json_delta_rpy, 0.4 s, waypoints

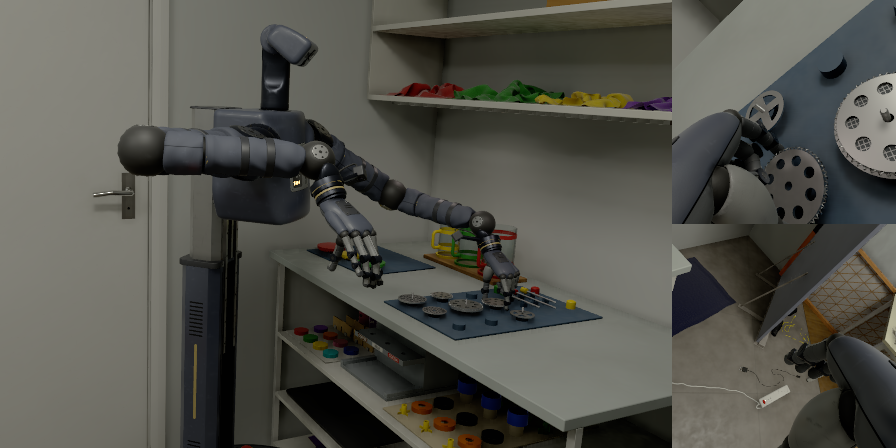R 399 -440 240, 0 0 -100, 87 -50 0, 96, tips 15 -12 123, 21 106 124, 4 106 125, -13 107 122, -28 104 102. L 619 250 26, 0 1 -100, -71 71 0, 51, tips 15 -1 125, 15 -89 125, 6 -44 72, -10 -40 64, -21 -39 58. Base. Camera 725 -1649 565, -28 94 -19, 95 30 5

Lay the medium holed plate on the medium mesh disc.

{"right": {"position": {"x": -0.1, "y": 0.1, "z": 0.1}}, "left": {"position": {"x": -1.3, "y": -1.1, "z": 10.9}, "rotation": {"roll": 0.0, "pitch": 0.0, "yaw": -0.5}, "grip": 0.38, "thumb": {"thumb_x": 0.0, "thumb_y": -5.0, "thumb_z": 0.6}, "index": {"index_x": 0.2, "index_y": 5.9, "index_z": 0.4}, "middle": {"middle_x": 0.0, "middle_y": 0.0, "middle_z": -4.1}, "ring": {"ring_x": 0.0, "ring_y": -0.9, "ring_z": -3.0}, "little": {"little_x": 0.1, "little_y": -1.0, "little_z": -3.1}}}
